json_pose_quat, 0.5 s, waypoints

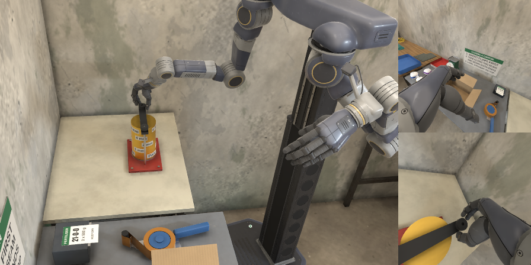R 450 -384 216, 0 1 -100, 47 -88 -1, 38, tips 14 21 124, 23 74 125, 6 73 125, -10 42 58, -22 41 52. L 278 392 552, 49 -50 -71, -78 -62 -11, 96, tips 15 12 123, 21 -106 124, 4 -106 125, -13 -107 122, -28 -104 102. Base. Camera 828 1007 1132, -34 -73 -59, -92 38 7
{"right": {"position": [0.450, -0.384, 0.216], "rotation": [0.003, -0.970, -0.242, 0.002], "gripper": 0.038, "thumb": [0.014, 0.021, 0.124], "index": [0.023, 0.074, 0.125], "middle": [0.006, 0.073, 0.125], "ring": [-0.010, 0.042, 0.058], "little": [-0.022, 0.041, 0.052]}, "left": {"position": [0.278, 0.392, 0.552], "rotation": [0.118, 0.823, -0.422, 0.361], "gripper": 0.096, "thumb": [0.015, 0.012, 0.123], "index": [0.021, -0.106, 0.124], "middle": [0.004, -0.106, 0.125], "ring": [-0.013, -0.107, 0.122], "little": [-0.028, -0.104, 0.102]}, "base": [0.000, 0.000, 0.000]}

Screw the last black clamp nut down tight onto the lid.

{"right": {"position": [0.451, -0.384, 0.217], "rotation": [0.004, -0.800, -0.600, 0.002], "gripper": 0.041, "thumb": [0.014, 0.019, 0.124], "middle": [0.006, 0.076, 0.125], "ring": [-0.010, 0.041, 0.063], "little": [-0.021, 0.039, 0.059]}, "left": {"position": [0.278, 0.393, 0.552], "rotation": [0.117, 0.823, -0.422, 0.361]}}
